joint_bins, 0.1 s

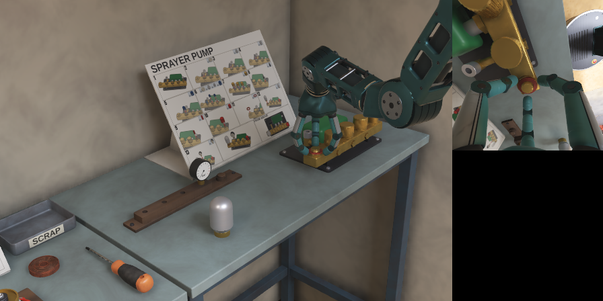R joints 12 21 76 -24 -65 -141, 537 -142 67, 0 0 -100, -67 74 0, 40, tips 0 -29 153, 25 14 153, -25 14 152. Torso joints 811. Base. Camera -317 897 707, 68 -59 -44, -67 -74 -3

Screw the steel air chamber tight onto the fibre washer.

128 128 128 128 128 128 75 128 127 128 128 128 128 128 128 128 128 128 128 128
